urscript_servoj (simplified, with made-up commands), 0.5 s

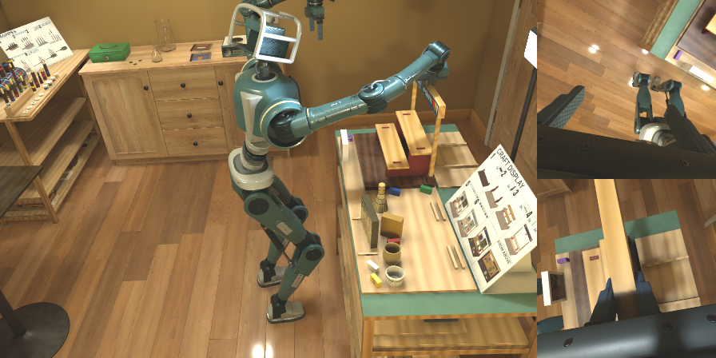R joints 106 16 -89 37 -62 88 -51, 640 -106 1155, 12 47 -87, 97 -24 0, 24. L joints -2 132 32 97 138 -107 27, 332 334 1274, 0 0 -100, 0 -100 0, 110. Torso joints 391. Base. Camera -252 -1645 2014, 12 80 -59, 97 -21 -9
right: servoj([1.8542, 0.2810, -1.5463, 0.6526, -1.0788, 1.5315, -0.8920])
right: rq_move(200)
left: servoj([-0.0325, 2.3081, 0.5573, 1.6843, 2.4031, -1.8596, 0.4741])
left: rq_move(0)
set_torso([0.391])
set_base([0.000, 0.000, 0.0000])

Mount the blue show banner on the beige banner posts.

right: servoj([1.8513, 0.2849, -1.5388, 0.6522, -1.0754, 1.5307, -0.8935])
right: rq_move(223)
left: servoj([-0.0310, 2.3074, 0.5573, 1.6846, 2.4032, -1.8605, 0.4742])
set_base([0.000, 0.000, -0.0004])
